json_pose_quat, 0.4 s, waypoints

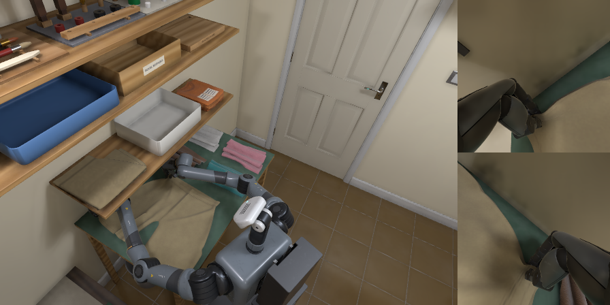R 782 -83 34, 9 2 -100, 95 30 10, 0, tips 17 30 123, 23 46 123, 6 48 125, -13 48 121. L 793 328 43, 12 4 -99, -95 -30 -12, 0, tips 16 -30 123, 23 -45 123, 6 -46 123, -13 -48 121. Base. Camera -216 474 1365, 48 -51 -71, -68 -73 7
{"right": {"position": [0.782, -0.083, 0.034], "rotation": [0.031, 0.590, 0.806, 0.036], "gripper": 0.000, "thumb": [0.017, 0.030, 0.123], "index": [0.023, 0.046, 0.123], "middle": [0.006, 0.048, 0.125], "ring": [-0.013, 0.048, 0.121]}, "left": {"position": [0.793, 0.328, 0.043], "rotation": [0.050, -0.806, 0.589, -0.036], "gripper": 0.000, "thumb": [0.016, -0.030, 0.123], "index": [0.023, -0.045, 0.123], "middle": [0.006, -0.046, 0.123], "ring": [-0.013, -0.048, 0.121]}, "base": [0.000, 0.000, 0.000]}

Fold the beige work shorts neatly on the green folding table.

{"right": {"position": [0.773, -0.087, 0.053], "rotation": [0.065, 0.588, 0.802, 0.086], "thumb": [0.021, 0.062, 0.110], "index": [0.022, 0.029, 0.115], "middle": [0.006, 0.038, 0.119]}, "left": {"position": [0.776, 0.323, 0.073], "rotation": [0.115, -0.800, 0.583, -0.088], "thumb": [0.021, -0.063, 0.109], "index": [0.022, -0.029, 0.115], "middle": [0.006, -0.038, 0.119], "ring": [-0.013, -0.048, 0.120]}}
